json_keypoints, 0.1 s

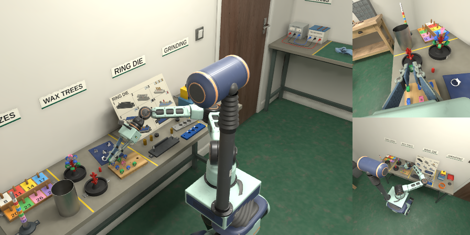R 516 249 118, -1 85 -53, 100 1 0, 13. Base. Camera -562 857 1135, 59 -59 -55, -72 -69 -3
{"arm": {"points": [516.5, 147.1, 181.1, 499.5, 248.9, 117.8, 532.1, 249.1, 117.7]}, "base": [0.0, 0.0, 0.000]}

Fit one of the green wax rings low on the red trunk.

{"arm": {"points": [516.8, 164.4, 164.0, 498.7, 273.3, 114.3, 531.0, 273.9, 114.3]}, "base": [0.1, -0.2, 0.000]}
